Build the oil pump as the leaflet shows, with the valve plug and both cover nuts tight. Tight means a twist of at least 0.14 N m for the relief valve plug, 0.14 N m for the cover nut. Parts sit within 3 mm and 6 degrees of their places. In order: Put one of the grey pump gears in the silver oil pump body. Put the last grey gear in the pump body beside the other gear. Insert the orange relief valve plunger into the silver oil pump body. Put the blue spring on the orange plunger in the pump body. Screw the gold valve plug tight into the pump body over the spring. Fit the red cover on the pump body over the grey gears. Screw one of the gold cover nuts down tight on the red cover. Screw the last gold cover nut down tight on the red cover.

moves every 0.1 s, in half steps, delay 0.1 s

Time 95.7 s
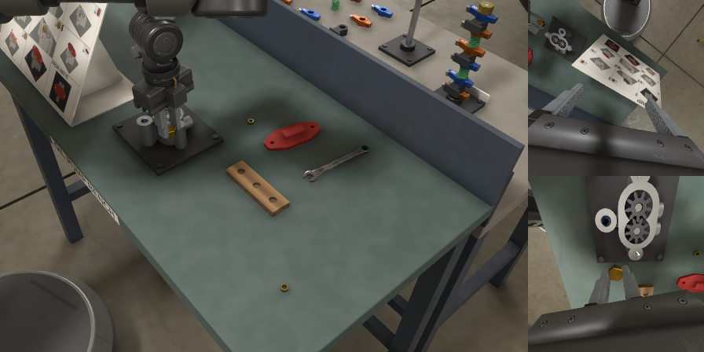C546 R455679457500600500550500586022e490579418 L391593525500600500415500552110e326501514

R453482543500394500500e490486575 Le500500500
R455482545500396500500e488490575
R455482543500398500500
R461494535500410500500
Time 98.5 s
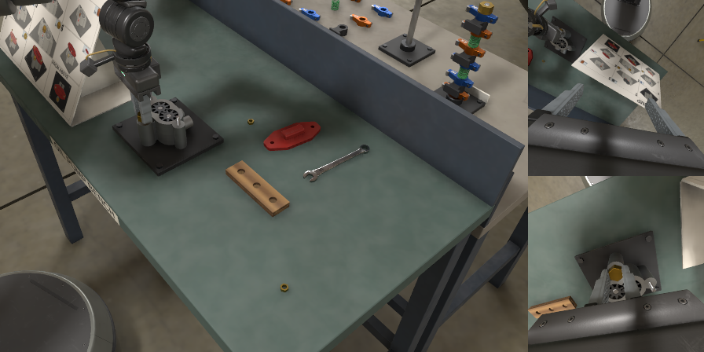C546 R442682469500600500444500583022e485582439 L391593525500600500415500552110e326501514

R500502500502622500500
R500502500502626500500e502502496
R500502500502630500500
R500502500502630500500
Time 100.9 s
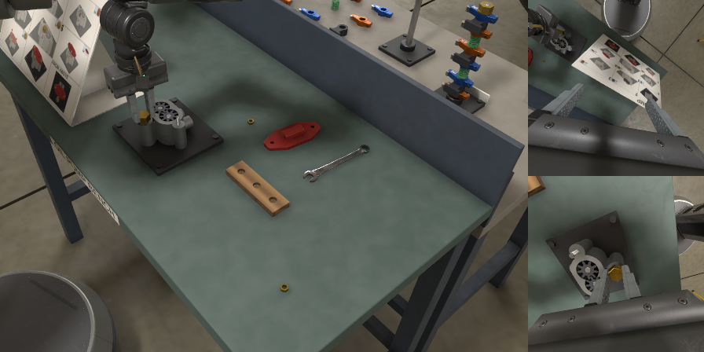C546 R442682469500600500410500456022e485586437 L391593525500600500415500552110e326501514

R500500500500626500500e502496500
R500500500500618500500
R500500500500580500500
hold
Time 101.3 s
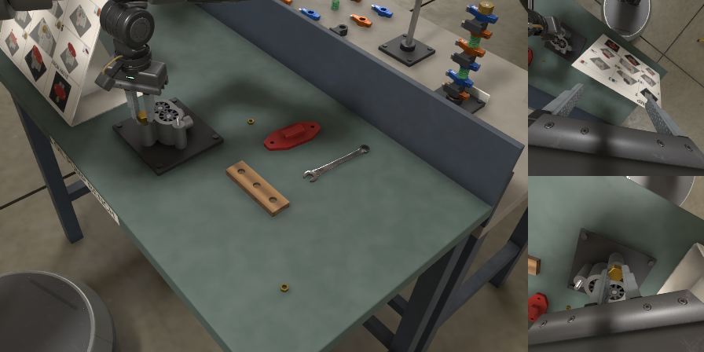C546 R442682469500600500410500543022e485586437 L391593525500600500415500552110e326501514

R500500500500508500500
hold
hold
hold
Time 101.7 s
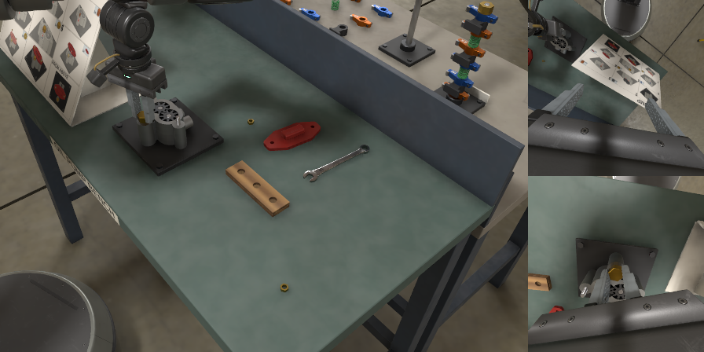C546 R442682469500600500414500550022e485586437 L391593525500600500415500552110e326501514

R500500500500500500511
hold
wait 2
R500500500500474500500
R500500500500428500500
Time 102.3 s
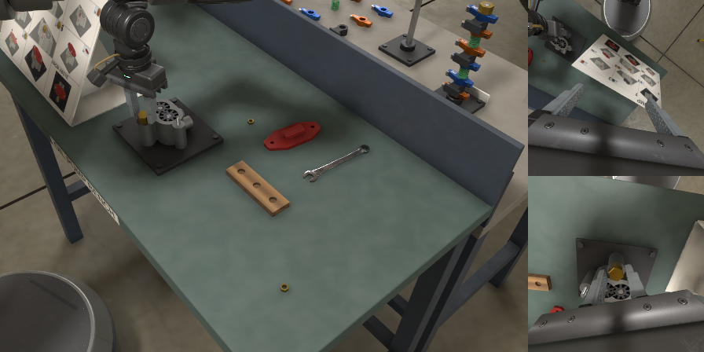C546 R442682469500600500414500550033e485586437 L391593525500600500415500552110e326501514

R500500500500388500500
R500500500500370500500e500492504
R498500500500368500500
R498500500500368500500
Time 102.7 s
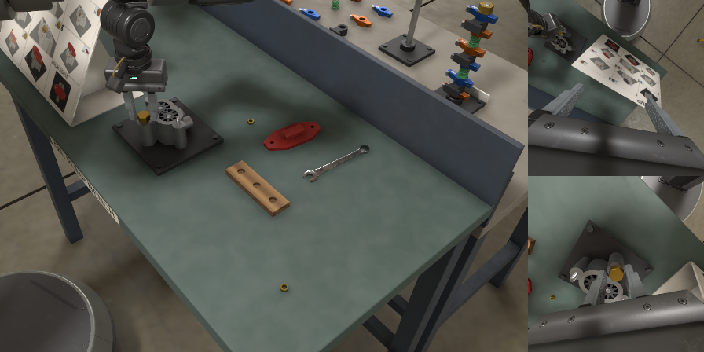C546 R442682469500600500402500481033e485585437 L391593525500600500415500552110e326501514

R500500500500368500500
R500500500500368500500e500496502
R500498500502366500500
R500498500502366498500
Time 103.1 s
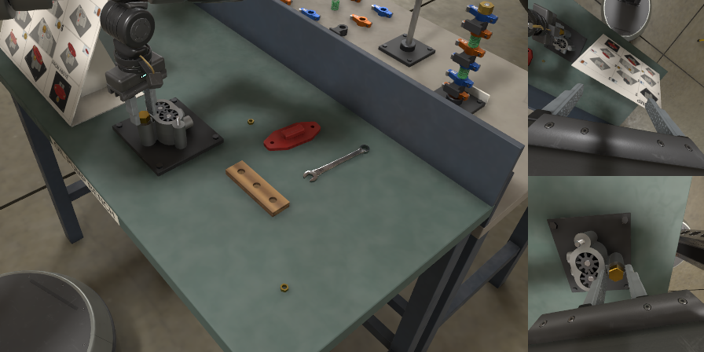C546 R442682469500600500442500419033e485586437 L391593525500600500415500552110e326501514

R500500500500368498500e500494506
R500500500500368498500
R500500500500366500500
R498500500500368500500
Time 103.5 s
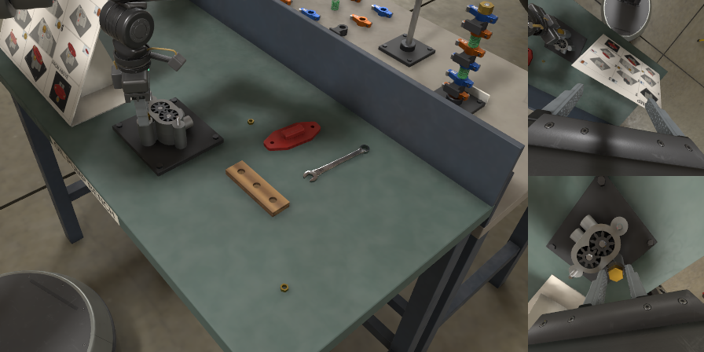C546 R442682469500600500536500407033e485584438 L391593525500600500415500552110e326501514

R498500500500368500500e500492504
R500500500500368500500
R500500500500368500500
R500500500500368498500
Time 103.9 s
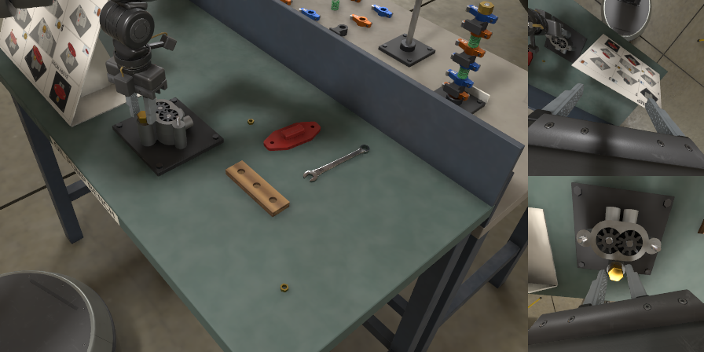C546 R442682469500600500590500457033e485584438 L391592525500600500415500552110e326501514

R500498500500366498500e500492506
R500498500500368500500
R500500500500368500500
R498500500500368500500
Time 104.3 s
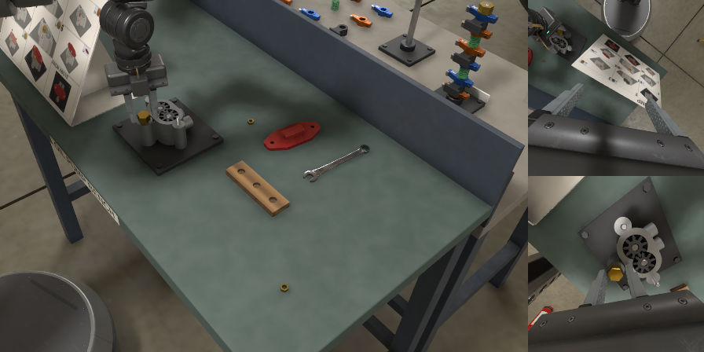C546 R442682469500600500586500551033e485583439 L391593525500600500415500552110e326501514

R500500500500368500500e500494502
R500500500500366500500
R500500500500394500500
R500500500500440498500
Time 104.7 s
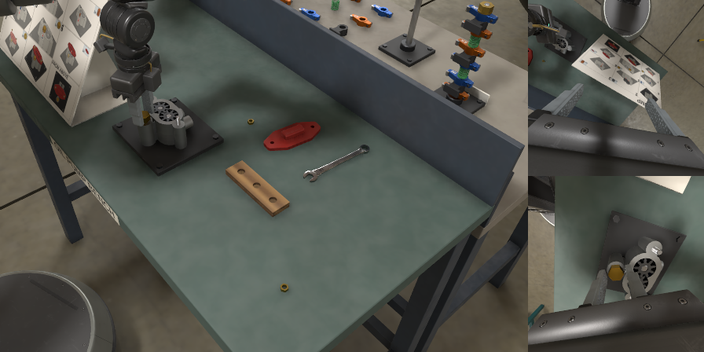C546 R442682469500600500526500596033e485582439 L391592525500600500415500552110e326501514

hold
hold
hold
R498500500500500500479
hold
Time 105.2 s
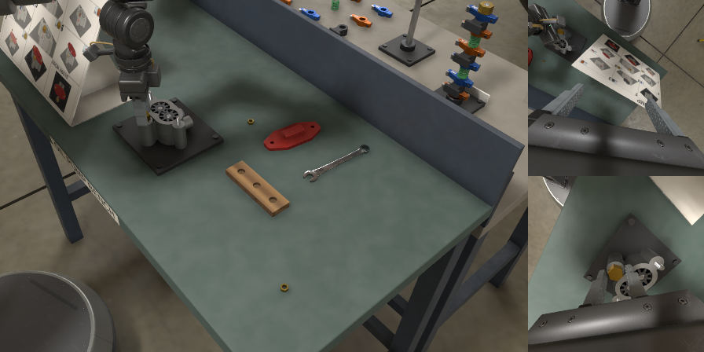C546 R442682469500600501500499600033e485582439 L391593525500600500415500552110e326501514

hold
R500500500
R500500500500526502500
R500500500500574502500
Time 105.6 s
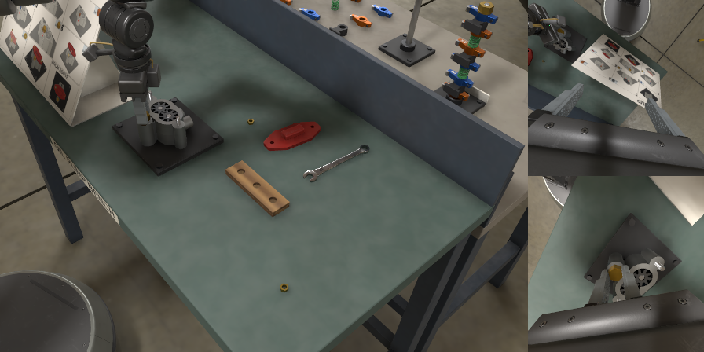C546 R442682469500600500501500600022e485582439 L391593525500600500415500552110e326501514

R500500500500614500500e500500502
R500500500500630500500
R500500500500632500500
R500500500500632500500
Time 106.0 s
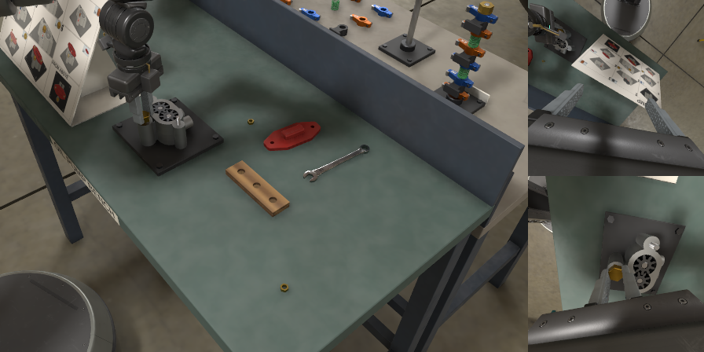C546 R442682469500600500558500582022e485583439 L391593525500600500415500552110e326501514

R500500500500632500500e502504496
R500500500502634500500
R500500500502634500500e500500498
R500500500502634500500
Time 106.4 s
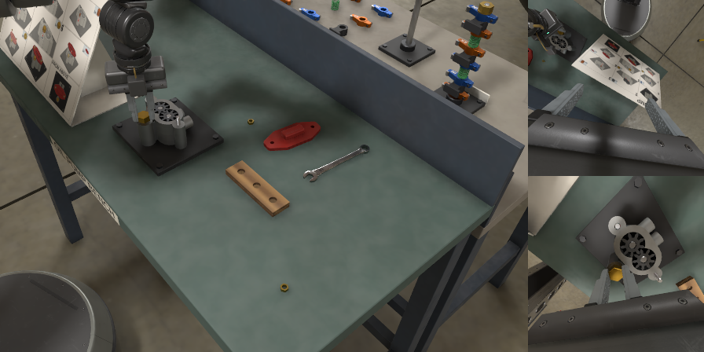C546 R442682469500600500600500498022e485584438 L391593525500600500415500552110e326501514

R500500500502632500500
R500500500502632500500e502500496
R500500500502632500500
R500500500500634500500
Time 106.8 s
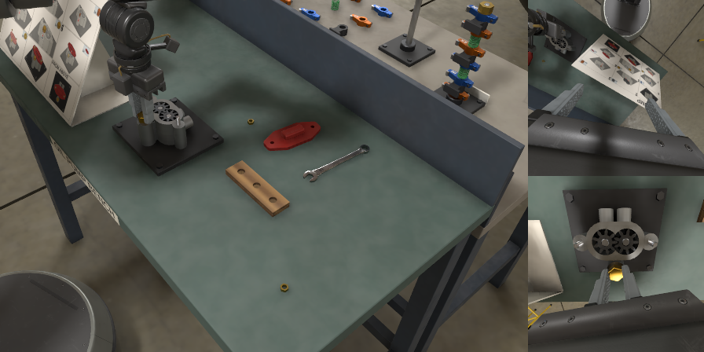C546 R442682469500600500571500429022e485584438 L391593525500600500415500552110e326501514

R500500500500632500500
R500500500502634500500e500504496
R500500500502634500500
R500500500500632500500
